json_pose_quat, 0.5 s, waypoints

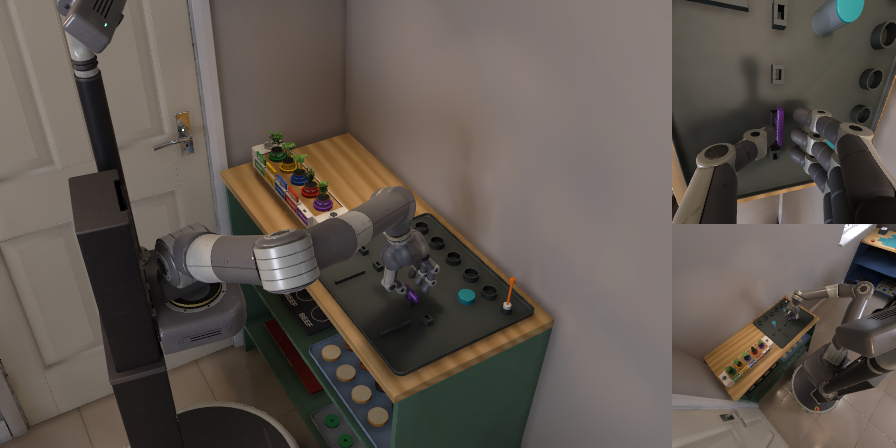R 580 -74 78, 26 4 -97, 95 16 26, 18, tips 0 -22 176, 30 21 178, 0 20 178, -30 20 178. Base. Camera -47 -1231 1309, 27 73 -62, 94 -35 0
{"arm": {"position": [0.580, -0.074, 0.078], "rotation": [0.085, 0.640, 0.757, 0.100], "gripper": 0.018, "thumb": [0.000, -0.022, 0.176], "index": [0.030, 0.021, 0.178], "middle": [0.000, 0.020, 0.178], "ring": [-0.030, 0.020, 0.178]}, "base": [0.000, 0.000, 0.000]}

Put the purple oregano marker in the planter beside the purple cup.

{"arm": {"position": [0.580, -0.073, 0.058], "rotation": [0.086, 0.639, 0.758, 0.100], "thumb": [0.000, -0.021, 0.176], "index": [0.030, 0.020, 0.178], "middle": [0.000, 0.021, 0.178]}}
